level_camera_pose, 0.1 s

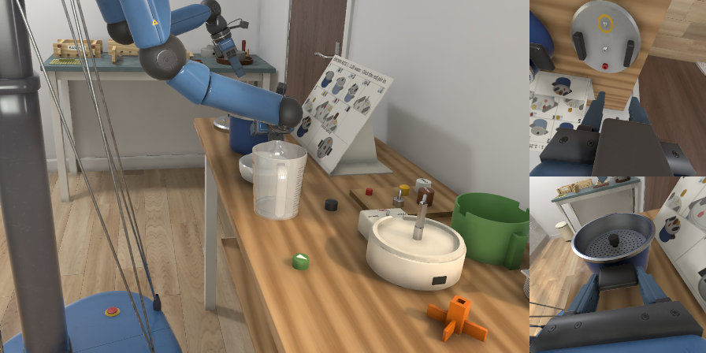R 24 395 1330, -20 46 87, 97 0 23, 64. L -74 303 1720, 46 88 9, -19 0 98, 45. Base. Camera 488, 2 37 93, 100 -5 0
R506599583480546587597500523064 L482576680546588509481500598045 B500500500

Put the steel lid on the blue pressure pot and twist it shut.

R506598582479546586597499524054 L480585681534594507478500598045
